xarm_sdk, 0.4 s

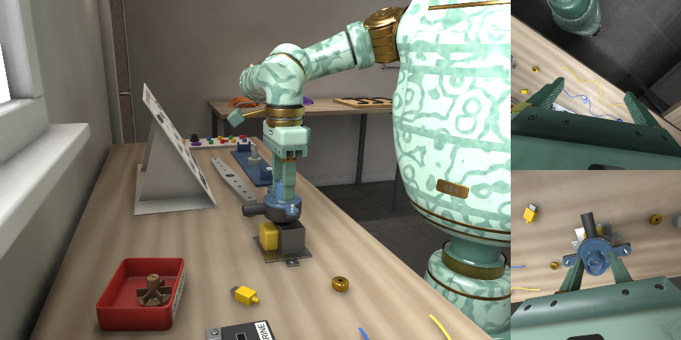R 411 -179 122, -1 1 -100, -37 -93 0, 46. L 320 249 286, -1 0 -100, -1 100 0, 110. Base. Camera 847 327 366, -57 -77 -30, -81 59 0
right.set_servo_cartesian([410.9, -179.3, 121.8, -179.8, 0.5, -21.6])
right.set_gripper_position(354)
left.set_servo_cartesian([319.6, 249.1, 286.3, 180.0, -0.7, -179.5])
left.set_gripper_position(850)
base.move(0.0, 0.0, 0.0)

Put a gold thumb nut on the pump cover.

right.set_servo_cartesian([411.4, -179.2, 148.2, -179.9, 0.5, -21.6])
left.set_servo_cartesian([319.4, 249.2, 286.4, 180.0, -0.6, -179.5])
base.move(0.1, 0.0, 0.0)
